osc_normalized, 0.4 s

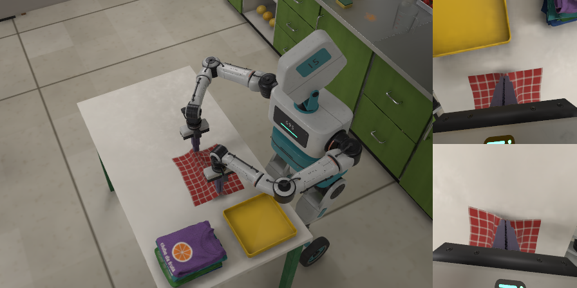R 397 -344 849, -1 0 -100, -98 20 1, 2. L 451 -86 850, 0 -1 -100, 98 -20 0, 2. Base. Camera 1140 836 2557, -38 -52 -77, -80 60 -1

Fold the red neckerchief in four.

[0.005, -0.002, 0.254, 0.000, 0.000, 0.000, 0.91, -0.001, 0.004, 0.254, 0.007, 0.003, 0.000, 1.00, 0.000, 0.000, 0.000]
